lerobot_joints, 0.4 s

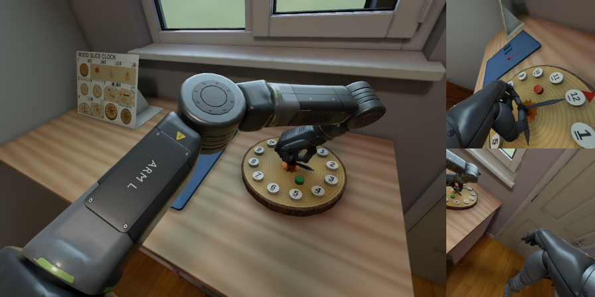R joints 168 81 -89 115 -72 115 -142, 300 -380 361, 1 0 -100, 100 0 1, 96, tips 15 -12 123, 21 106 124, 4 106 125, -13 107 122, -28 104 102. L joints 113 0 -116 53 94 -107 142, 608 99 54, 0 0 -100, 10 -100 0, 3, tips 17 -34 107, 18 -60 109, 6 -44 63, -10 -42 57, -21 -41 51. Torso joints 161. Base. Head 29 30. Camera 173 41 468, 64 42 -65, 47 -88 -10
{"right_j1.pos": 168.2, "right_j2.pos": 81.1, "right_j3.pos": -89.0, "right_j4.pos": 114.8, "right_j5.pos": -72.0, "right_j6.pos": 115.0, "right_j7.pos": -142.1, "right_grip.pos": 100, "right_thumb_x.pos": 14.9, "right_thumb_y.pos": -12.0, "right_thumb_z.pos": 123.1, "right_index_x.pos": 21.1, "right_index_y.pos": 105.7, "right_index_z.pos": 124.2, "right_middle_x.pos": 3.9, "right_middle_y.pos": 106.3, "right_middle_z.pos": 125.3, "right_ring_x.pos": -12.5, "right_ring_y.pos": 106.7, "right_ring_z.pos": 121.6, "right_little_x.pos": -28.2, "right_little_y.pos": 104.4, "right_little_z.pos": 102.2, "left_j1.pos": 113.4, "left_j2.pos": -0.4, "left_j3.pos": -116.4, "left_j4.pos": 52.9, "left_j5.pos": 94.1, "left_j6.pos": -106.9, "left_j7.pos": 142.2, "left_grip.pos": 4, "left_thumb_x.pos": 17.4, "left_thumb_y.pos": -33.5, "left_thumb_z.pos": 106.8, "left_index_x.pos": 18.3, "left_index_y.pos": -59.7, "left_index_z.pos": 108.7, "left_middle_x.pos": 6.4, "left_middle_y.pos": -44.4, "left_middle_z.pos": 63.4, "left_ring_x.pos": -9.7, "left_ring_y.pos": -41.8, "left_ring_z.pos": 56.6, "left_little_x.pos": -21.5, "left_little_y.pos": -41.4, "left_little_z.pos": 51.3, "t1.pos": 160.9, "forward.pos": 0.0, "left.pos": 0.0, "turn_left.pos": 0.0, "pan.pos": 28.7, "tilt.pos": 30.4}

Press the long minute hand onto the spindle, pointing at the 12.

{"right_j1.pos": 168.1, "right_j2.pos": 81.0, "right_j3.pos": -89.1, "right_j4.pos": 114.8, "right_j5.pos": -72.1, "right_j6.pos": 115.0, "right_j7.pos": -142.1, "right_grip.pos": 100, "right_thumb_x.pos": 14.9, "right_thumb_y.pos": -12.0, "right_thumb_z.pos": 123.1, "right_index_x.pos": 21.1, "right_index_y.pos": 105.6, "right_index_z.pos": 124.3, "right_middle_x.pos": 3.9, "right_middle_y.pos": 106.3, "right_middle_z.pos": 125.3, "right_ring_x.pos": -12.6, "right_ring_y.pos": 106.7, "right_ring_z.pos": 121.6, "right_little_x.pos": -28.2, "right_little_y.pos": 104.3, "right_little_z.pos": 102.2, "left_j1.pos": 112.4, "left_j2.pos": -1.1, "left_j3.pos": -116.4, "left_j4.pos": 51.0, "left_j5.pos": 94.1, "left_j6.pos": -107.2, "left_j7.pos": 142.6, "left_grip.pos": 0, "left_thumb_x.pos": 20.4, "left_thumb_y.pos": -55.6, "left_thumb_z.pos": 92.9, "left_index_x.pos": 23.0, "left_index_y.pos": -37.7, "left_index_z.pos": 92.6, "left_middle_x.pos": 6.4, "left_middle_y.pos": -44.9, "left_middle_z.pos": 62.9, "left_ring_x.pos": -10.7, "left_ring_y.pos": -42.8, "left_ring_z.pos": 55.8, "left_little_x.pos": -21.1, "left_little_y.pos": -41.5, "left_little_z.pos": 51.1, "t1.pos": 160.9, "forward.pos": 0.0, "left.pos": 0.0, "turn_left.pos": 0.0, "pan.pos": 28.6, "tilt.pos": 30.4}
